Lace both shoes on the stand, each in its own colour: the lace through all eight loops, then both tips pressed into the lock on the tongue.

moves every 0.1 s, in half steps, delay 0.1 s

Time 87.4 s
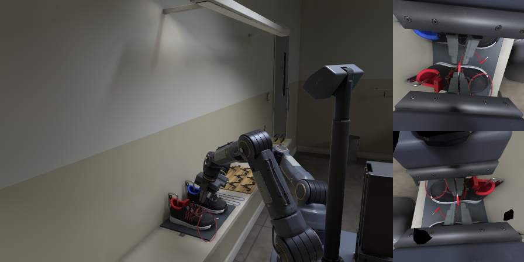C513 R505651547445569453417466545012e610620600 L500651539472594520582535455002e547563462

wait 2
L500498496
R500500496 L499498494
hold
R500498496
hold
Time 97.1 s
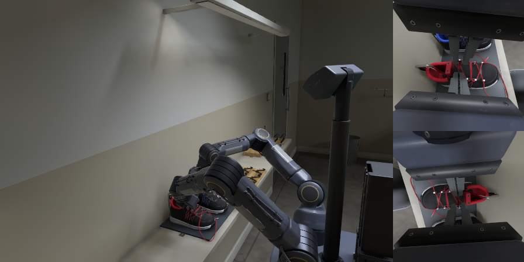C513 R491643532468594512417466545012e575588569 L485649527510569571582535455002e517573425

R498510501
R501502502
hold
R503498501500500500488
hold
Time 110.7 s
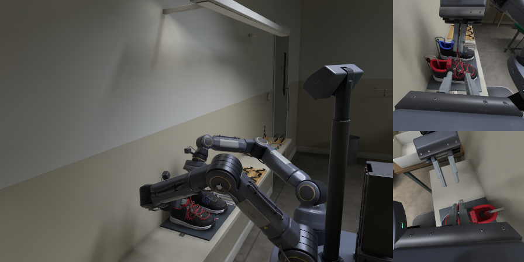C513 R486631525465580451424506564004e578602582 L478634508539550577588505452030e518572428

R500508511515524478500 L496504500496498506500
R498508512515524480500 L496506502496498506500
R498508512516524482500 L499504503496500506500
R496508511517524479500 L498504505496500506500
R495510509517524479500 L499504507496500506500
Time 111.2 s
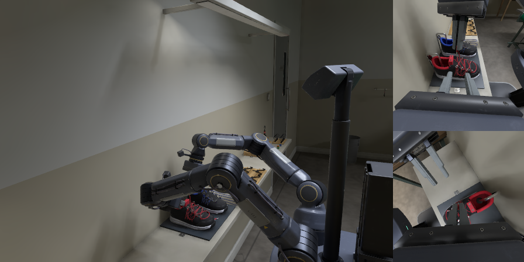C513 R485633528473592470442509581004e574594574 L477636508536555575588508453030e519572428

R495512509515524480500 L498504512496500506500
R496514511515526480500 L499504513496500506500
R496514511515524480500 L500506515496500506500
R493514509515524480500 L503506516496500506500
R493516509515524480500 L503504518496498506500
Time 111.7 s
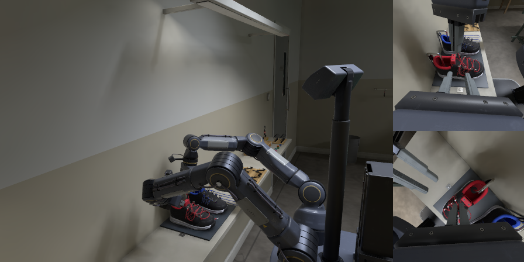C513 R483637531487599489464506593004e565591563 L476638511533560573587511452030e519572431

R494514507514522481500 L502504521498498505500
R494512507511518484500 L504502520498500505500
R494512507508510492500 L503502518498500505500
R496512506505504496500 L503502516497500503500
R500506504 L505500511
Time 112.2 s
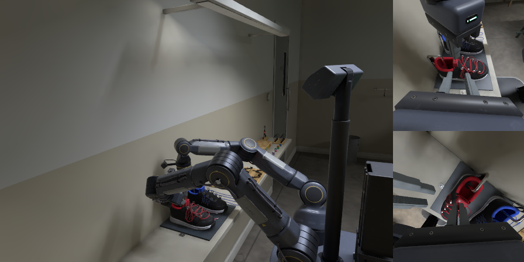C513 R481641533500600500480500598004e556595552 L476639517529563572587514452030e519572434

hold
hold
hold
R503502501
R503506501
R503508501
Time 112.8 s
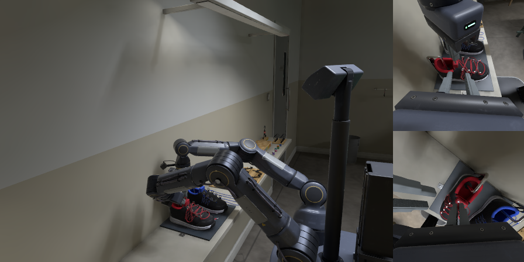C513 R480642533500600500480500598004e556595552 L476639517529564571587514452030e519572434

R502510499
R502510499e496514506
R503512501
R503514501
R502516499
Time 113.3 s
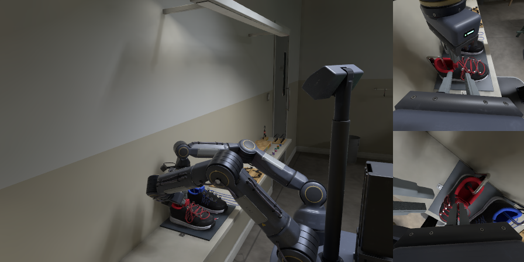C513 R480644533500600500480500598004e556597553 L476639517529564571587514452030e519572434

R502514499
R502518499
R503520501 L500500500
R503514501
hold
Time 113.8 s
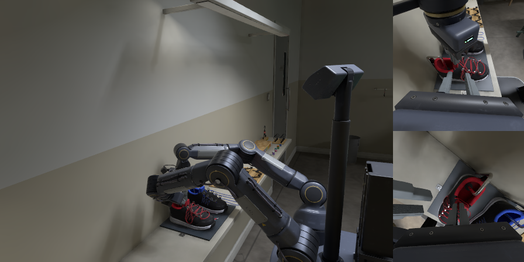C513 R480647533500600500480500598004e556597554 L476639518529564571587514452030e519572434

hold
R502508499
R502504499
R502500499
R503498501500500500510
R503498501500500500506
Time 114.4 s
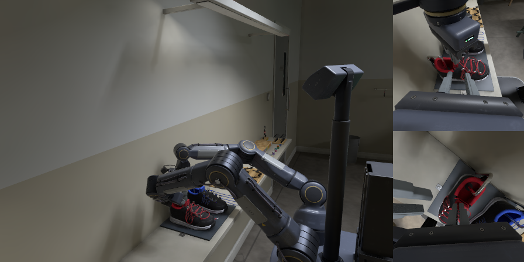C513 R480647533500600500480500598004e555597554 L476639518529564571587514452030e519572434

hold
hold
R502496499
R502490499
R504482498
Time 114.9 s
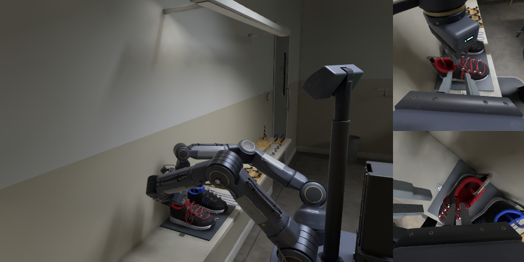C513 R480646534501600500480500598010e555597554 L476639517529564571587514452030e519572434

R504470498
R506462499499500503505 L504496500500500500484
R524462505496496511500 L504488498e505496507
R548470510494492520500 L506476498497500499500
R571484513493490525500 L513452501497500497500
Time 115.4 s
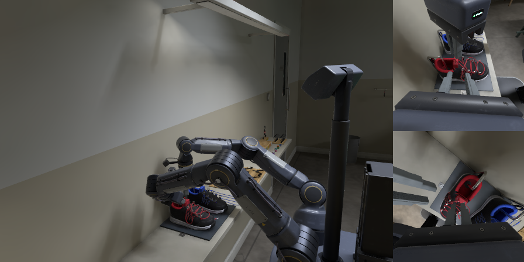C513 R483638534495600498478501598010e559593555 L476638517530564571587513452030e520571435

R584504512493490525500e610468588 L521434504496500495500
R587522510492492523500 L524432509496500495500
R583534510494492520500 L525444518493500494500
R576548511493492518500 L527456523493500494500
R569560509493492518500 L531464526496500495500
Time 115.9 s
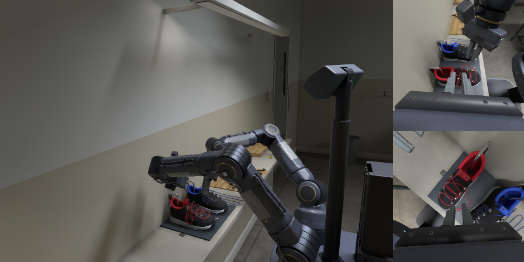C513 R505643537473596492470500595015e588583575 L482622520532566568587507452014e525567435

R557570506494492516500e567510534 L533470531496500495500
R545578504496492515500e548520531 L535474535496500495500
R529576503496494511500e522522525 L530482535
R518566501e501520517 L528488529498500496500
R510550498e491518510 L520492520
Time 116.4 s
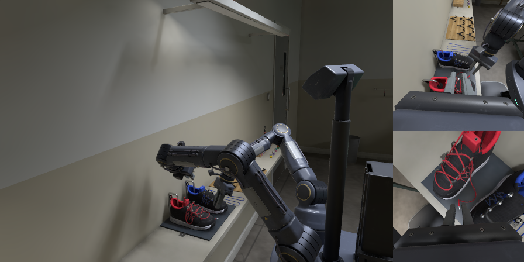C513 R517663539462591485464500593015e605585584 L490616529535567566588502452014e528565439

R504530498 L511496510499500498500
R502514499 L506496504
hold
hold
hold
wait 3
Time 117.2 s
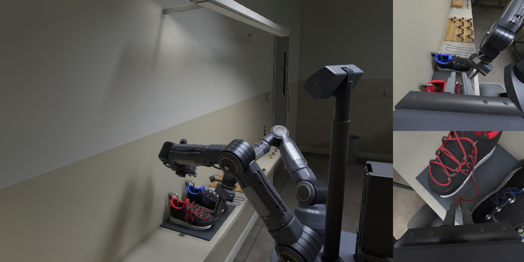C513 R518669539462591485464500593015e603588585 L492615531536567565588500452014e529566441

hold
R502510499501498502500
R503522501 L501498497
R503526501500498500500
R502524499500498500500
R502518499
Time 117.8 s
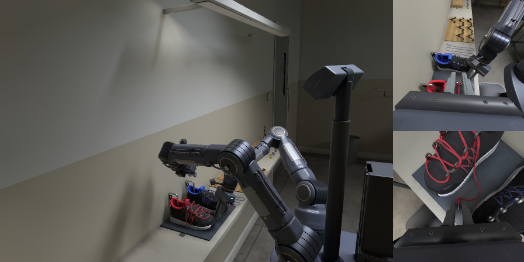C513 R518673539462591485463500593015e602590586 L492615531536567565588500452014e529566440

R501510497
R502504499
hold
hold
R501498497500500500485
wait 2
